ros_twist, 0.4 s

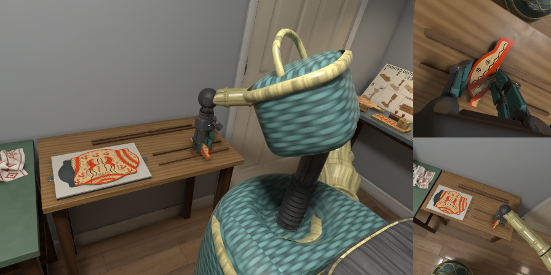R 720 -236 813, 0 0 -100, -11 99 0, 51. Base. Camera -160 361 1516, 70 -49 -53, -51 -85 12

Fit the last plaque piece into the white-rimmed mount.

twist: {linear: {x: 0.002, y: 0.044, z: 0.065}, angular: {x: 0.01, y: 0.00, z: -0.24}}
gripper: {position: 0.046}
cmd_vel: {linear: {x: 0.000, y: 0.000}, angular: {z: 0.000}}
